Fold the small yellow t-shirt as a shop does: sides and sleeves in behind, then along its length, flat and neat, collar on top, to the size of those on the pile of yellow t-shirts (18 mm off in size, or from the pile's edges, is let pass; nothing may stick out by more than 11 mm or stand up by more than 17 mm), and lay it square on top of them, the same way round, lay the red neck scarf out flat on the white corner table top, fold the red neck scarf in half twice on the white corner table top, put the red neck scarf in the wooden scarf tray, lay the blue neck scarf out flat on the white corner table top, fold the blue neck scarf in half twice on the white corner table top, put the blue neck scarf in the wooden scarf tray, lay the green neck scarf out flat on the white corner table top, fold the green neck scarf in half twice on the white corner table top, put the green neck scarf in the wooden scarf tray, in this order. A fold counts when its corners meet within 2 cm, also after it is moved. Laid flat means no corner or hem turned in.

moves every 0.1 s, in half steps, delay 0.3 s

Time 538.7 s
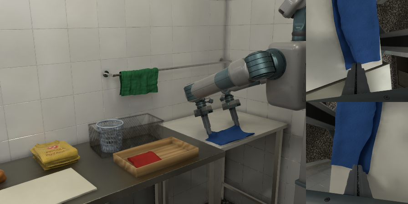C512 R640655755524591467446541574002e694562741 L585654715524591467554459426002e553572655

R531448457509500507500 L532448453509500507500
R531446457509500507500 L530448455510500505500
R529446457509500507500 L528446455510500505500
R529444457509500507500 L529444457510500505500
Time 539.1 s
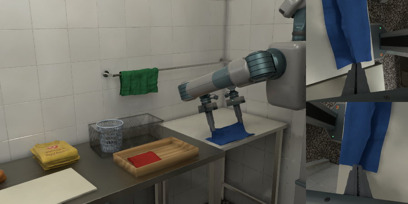C512 R644647750521594473444534576002e706557744 L589647708520594472556466424002e544569650

R529444457511500507500e556466503 L529444457509500507500
R530446455511500507500 L530446455509500507500
R534454453511500509500 L534456453511500507500
R536464449511500509500 L536464449511500509500
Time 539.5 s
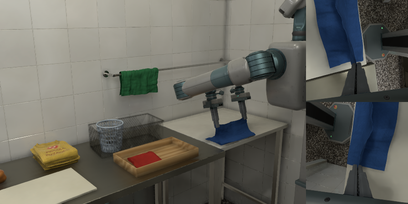C512 R649639743516596478443527577002e718553745 L594638702516596478557473422002e538566645

R536474449511500509500 L536476449511500507500
R534484449509500507500 L534484451511500507500
R529492457506500505500 L529492457508500505500
R521496466504500504500 L521496466
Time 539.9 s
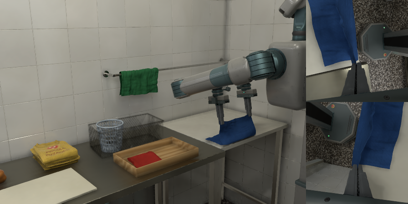C512 R654632736512598485442519579002e728548745 L599632694512598484558480421002e534564642

R514496479 L514498477502500502500
R507498487 L505500488
R502506496 L500506496
R496514502500500498500 L496514502498500500500
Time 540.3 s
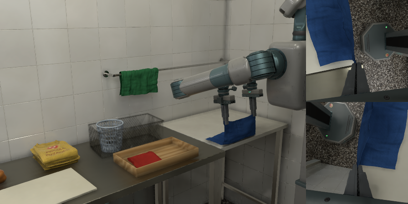C512 R659631730508599489441514580002e736547743 L604630688509599489559486420002e533564641

R491524509498500496500 L491524509496500498500
R485532515496500496500 L487532515496500496500e504508502
R482534522494500495500 L482536520494500495500
R480534524492500495500 L480534524494500495500
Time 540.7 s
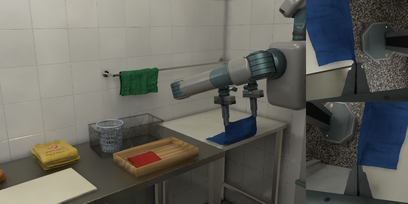C512 R659632730509599488441514580002e736548743 L604632688508599488559485420002e533565641

R478530526492500495500e454512506 L478532526494500495500
R478530526492500495500 L478530528494500495500
R478530526494500495500 L478530528493500493500
R478530526494500495500 L478530528493500493500
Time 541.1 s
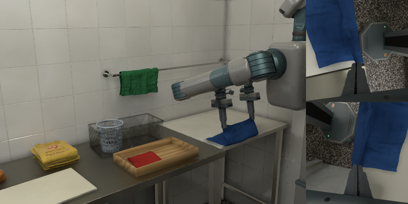C512 R657637733511598485442519579002e732551743 L602637691511598485558481421002e534566641

R478532526494500495500 L478532526491500493500
R478532526494500495500 L478532526492500495500
R478532528493500493500 L478532526492500495500
R478532526491500493500 L478532526494500495500
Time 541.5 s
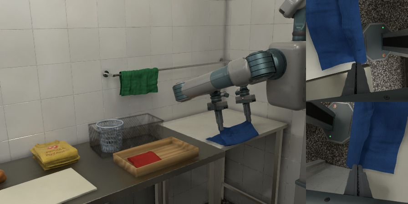C512 R653643738515597480443525578002e725553744 L598643696515597480557475422002e536568642

R478532526491500493500 L478532526494500495500
R478532526492500495500 L478532526494500495500
R478532526494500495500 L480532526494500495500
R480530526494500495500 L478532526492500495500
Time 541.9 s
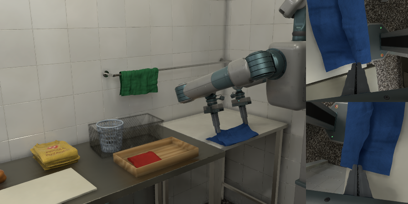C512 R649648743519595475444531576002e717556744 L594648701518595475556469423002e540571645

R478530526494500495500 L478532526492500495500
R478528526494500495500 L478530526492500495500
R478526526494500495500 L478526526494500495500
R480520526494500495500 L478520524494500495500
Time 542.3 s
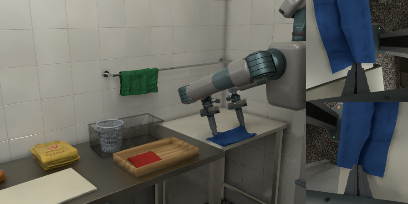C512 R646654747522593470445537575002e708560743 L591654706522593470555463425002e544573648

R482514522496500494500 L482514522
R485508515496500496500 L487510515496500496500
R491504509 L493504509
hold
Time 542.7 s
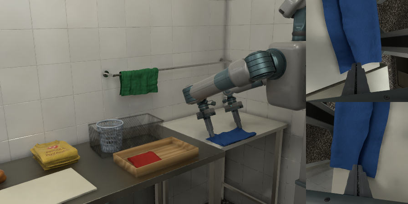C512 R642658752525591466446542573002e698564741 L587658710525591466553458427002e550574652

hold
hold
hold
R500500502 L498502502
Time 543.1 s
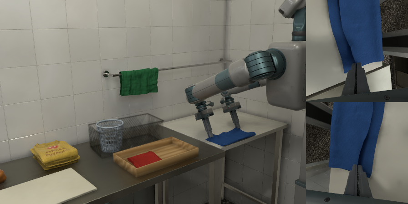C512 R641659754526590465447544572002e693565739 L586659712526590465553456427002e554574655

R499502508 L497504506
R499504514 L495508508
R497504514 L495508508
R499502510 L497506506
L498502502
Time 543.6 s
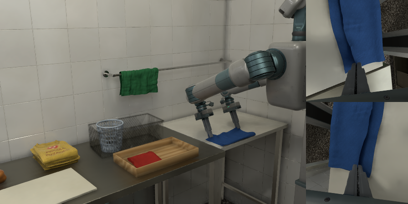C512 R641660755526590465447544572002e692565739 L586660713526590465553456427002e555574656

hold
hold
hold
R500496496500500500510 L500496496500500500510
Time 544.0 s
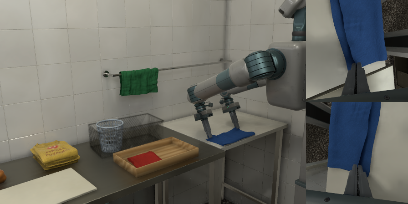C512 R640661757526590465447544572002e690566739 L585661715526590465553456427002e557574657

R500494498500500500520 L500494496500500500520
R500492498 L500490496
R500488498500500500508 L500488496500500500508
R500484498 L500484498
R498480500502500500504 L498482500500500500504
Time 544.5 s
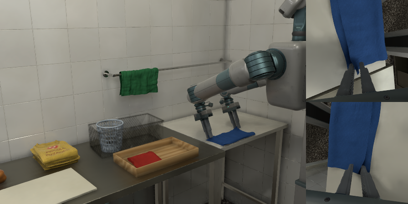C512 R640661757526590465447544572022e690566739 L585661715526590465553456427022e557574657

R496474502 L496474504
R494468504e484482503 L494470504
R493462507500500500500e480478504 L493462507
R493456507500500500506 L493458507500500500506
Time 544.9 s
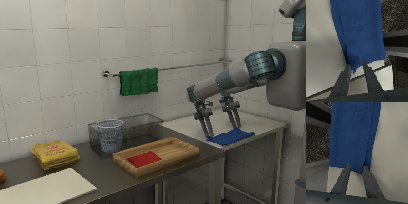C512 R640659757526590465447544572034e690565739 L585659715526590465553456427034e557573657

R496452500 L496450500
R502450496 L499450494
R505462494 L503462492e488478501
R505476494 Le499486506
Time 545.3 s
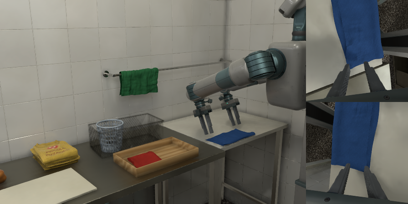C512 R639654759526590465447543573040e690561740 L584655716526590465553456427040e556571658

hold
hold
hold
R498496494502504500503 L495496490502500502500
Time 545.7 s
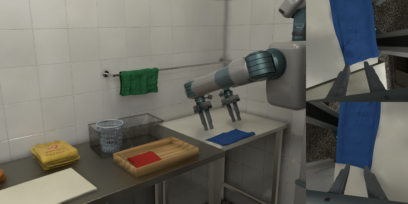C512 R639647759526590465447543573040e692558742 L584648716526590465553456427040e553567657

R497494490504510500506 L491492485504500504500
R495492484506516498500 L484488475508500505500
R492490479510522497506 L479484468511500507500
R490488473512530497500 L472482458513500509500
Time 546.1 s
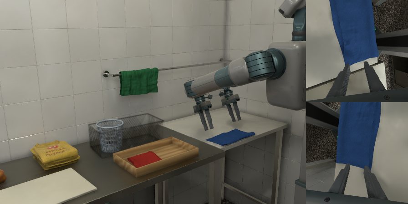C512 R639647759526590465447543573040e692558742 L584647716526590465553456427040e553567657

R487488469516536497506 L468480451515500511500
R485488467518538498500 L463478447517500513500
R487490465518540497506e523488506 L463476443517500513500
R485490465518540497500 L463476445517500513500
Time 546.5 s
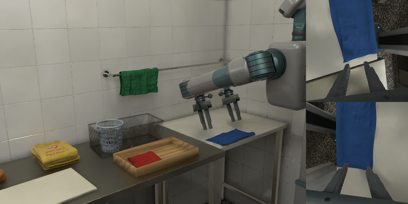C512 R638646756523591467456540580052e696557743 L581646712522593469555462425040e544566651

R485492465516542497506 L463476445517500511500
R485494467516542499500 L461476445517500511500
R485496467518542498506 L461474445517500511500e446480432
R485496467518540497500 L463476447517500513500e450478434
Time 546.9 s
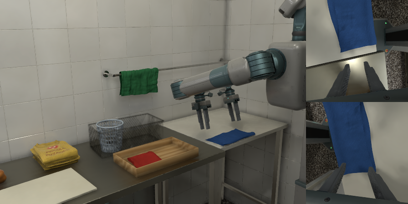C512 R636645751518594472475532591064e701555744 L575642704515597479557474422040e532565640

R483496467518540497506 L466476451515500513500
R483498467518540497500 L472480456513500511500
R483498467516542499506 L475482462511500507500
R483500467516542499500 L482486471508500505500
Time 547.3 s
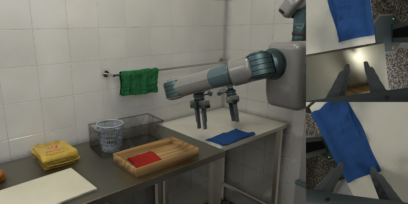C512 R633644746513597478498523597076e704554744 L569639696508599489558486420040e523562628

R483502467514542499504 L486490477506500503500
R481506467514542501500 L493494487504500504500
R481510467512542503505
R479516468512542505500
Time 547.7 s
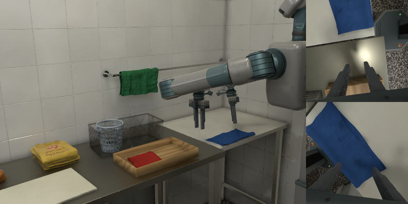C512 R630644741511598484521513597088e705554744 L564636689503600496559494419040e518559620

R479524468510544505505e490518495
R479530468510544505500
R479534468510542503504
R479536468510540503500
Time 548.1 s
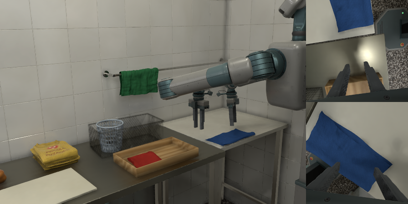C512 R627646736507599490543506590097e705556744 L563635688502600498559497419040e517559618

R481538469510538503503
R484534473510534503500
R484530479508530503500
R489522483506522503500
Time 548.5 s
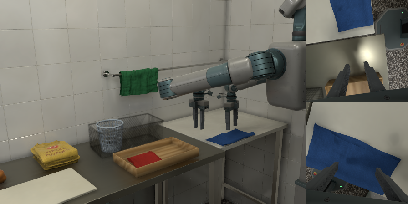C512 R623651732503600495563502578106e703560743 L563635688502600497559497419040e517559618

R493518487504516504500 L502498498
R495522490504510502500
R499530494
R500534498
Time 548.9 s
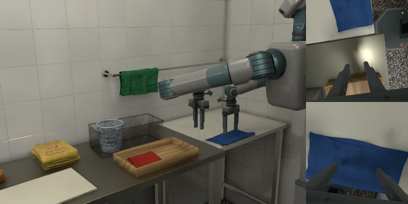C512 R620657728501600499576500565109e701565741 L563635688502600497559497419040e517559618

R502532500
R502526500
R502520498
R502512498
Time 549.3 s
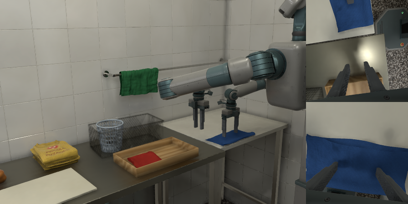C512 R620661727500600501578499562109e700568740 L563635688502600497559497419040e517559618

hold
hold
R502502500500500500500
hold
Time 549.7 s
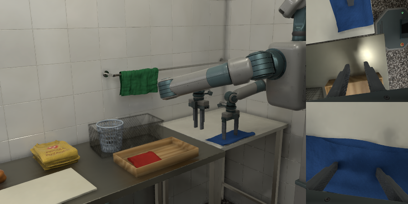C512 R620665727500600501578499562109e699570739 L563635688502600497559497419040e517559618

hold
hold
hold
hold
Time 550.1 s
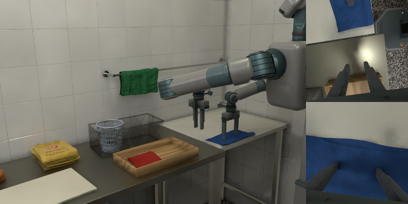C512 R620665727500600500578500562109e700570739 L563635688502600497559497419040e517559618

L502498500
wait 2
R500500502500498500500 L502498500
R498500504500494500500
R497500508500488500500
R495500510502484500500
R493500515502478500500
R491500517500474500500e482488502
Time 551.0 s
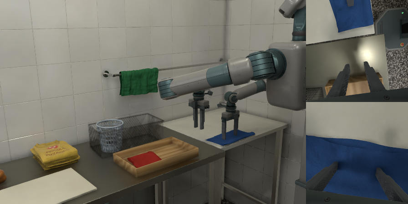C512 R619665728500600500577500563109e699570739 L563635688502600497559497419040e517559618

R490500519500470500500
R490500519500468500500
R489500517502466500500
R489500517502466500500
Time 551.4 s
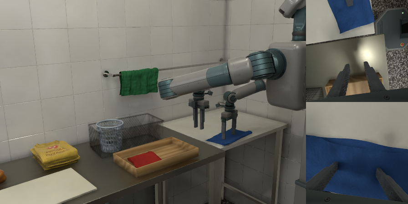C512 R618665729500600500570500571109e698569739 L563635688502600497559497419040e517559618

R489500517500466500500
R492500519500466500500
R492500519500466500500
R491500515502468500500
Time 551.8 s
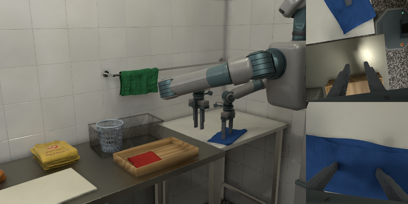C512 R616665733500600500555500584109e696567739 L563635688502600497559497419040e517559618

R495500510502476500500
hold
hold
hold
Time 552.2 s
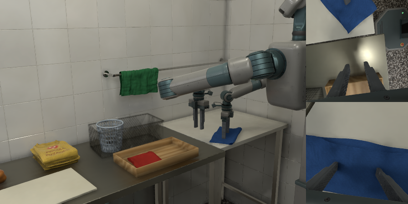C512 R614665736500600500540500592109e694566739 L563635688502600497559497419040e517559618

hold
R500500504500490500500
R497500508500480500500
R495500510500470500500
R495500510502466500500
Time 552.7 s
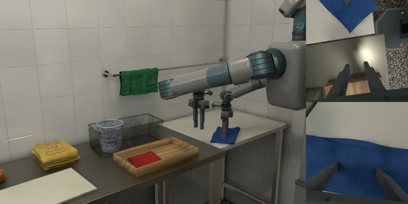C512 R614665736500600500535500594109e693566739 L563635688502600497559497419040e517559618

R495500508502466500500e482488502
R497500508500466500500e484490501
R499500508500466498500
R501500508500466500500
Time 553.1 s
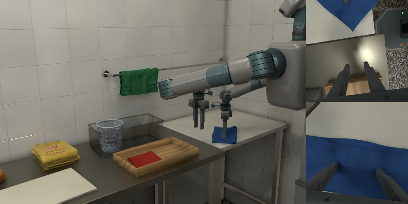C512 R613665738500600500522500597109e692565739 L563635688502600497559497419040e517559618

R501500506502466500500
R501500506502466500500
R500500504502466500500
R500500504500466500500
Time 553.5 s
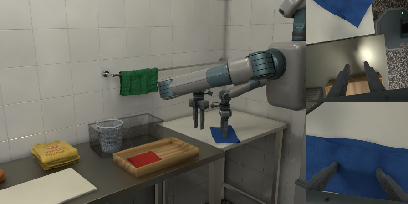C512 R612665739500600500504500600109e691563740 L563635688502600497559497419040e517559618

R500500502500466500500
R500500502500466500500
R502500500502466500500
R502500498502466500500
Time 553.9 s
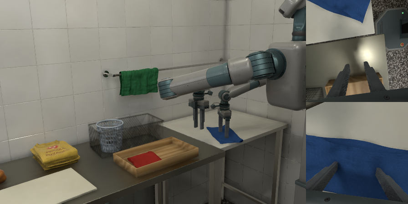C512 R612665740500600500485500599109e690563740 L563635688502600497559497419040e517559618

R504500496500466500500
R505500494500466500500
R507500493500466500500
R507500491502468500500e496494500
